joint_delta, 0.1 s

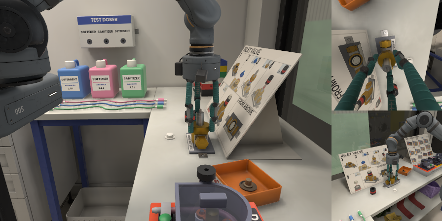R joints 26 -63 46 90 -14 51 -103, 537 179 60, 1 0 -100, -80 -60 0, 54. Torso joints 764. Camera 464 -437 311, -4 95 -32, 100 3 -2

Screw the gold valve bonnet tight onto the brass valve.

R497503500500499501605491
